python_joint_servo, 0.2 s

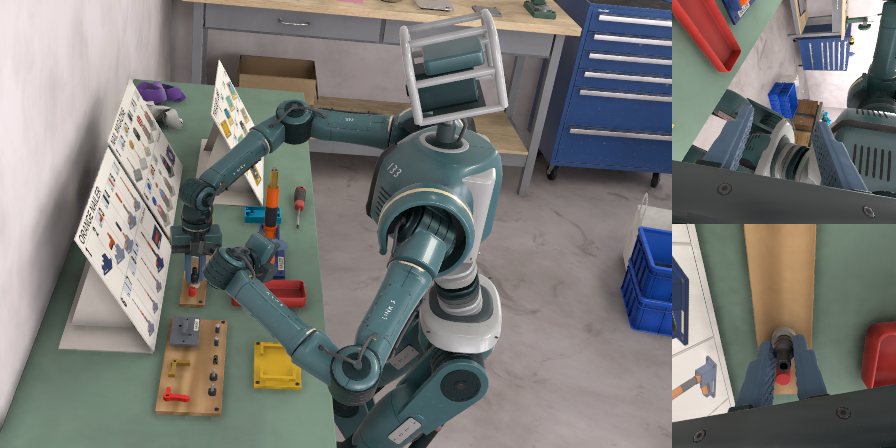R joints 91 4 -116 62 -76 68 -55, 535 -11 840, 0 0 -100, -94 -35 0, 18. L joints 28 57 -21 111 -48 87 5, 336 173 1028, -32 -87 -37, -39 -23 89, 55. Torso joints 382. Base. Camera 168 1683 1961, 3 -87 -48, -99 -9 11
right.servo_j([1.594, 0.063, -2.020, 1.087, -1.331, 1.191, -0.955])
right.gripper.move(0.018)
left.servo_j([0.490, 1.002, -0.373, 1.940, -0.832, 1.523, 0.087])
left.gripper.move(0.055)
torso.move(0.382)
base.move(0.000, 0.000, 0.000)

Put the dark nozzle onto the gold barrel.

right.gripper.move(0.000)
